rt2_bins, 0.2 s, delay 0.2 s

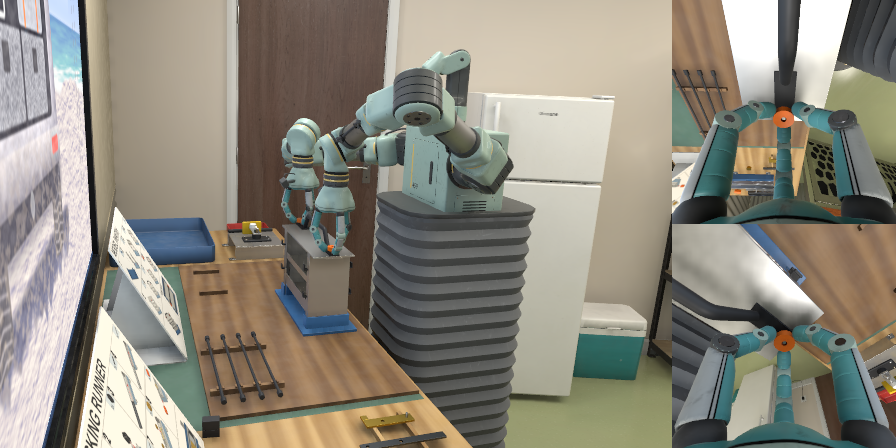R 409 -141 232, -1 0 -100, 21 -98 0, 24, tips 0 -19 147, 17 10 146, -18 11 146. L 405 153 231, 0 0 -100, -84 -54 0, 22, tips 0 19 147, 16 -10 147, -16 -9 147. Base. Camera 814 1435 611, -30 -92 -23, -95 30 4

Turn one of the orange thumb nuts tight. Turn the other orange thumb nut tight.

0 129 129 128 128 129 46 216 128 130 127 127 127 127 127 128 128 128 128 128 128 128 46 247 128 123 126 122 132 125 135 131 124 128 128 128
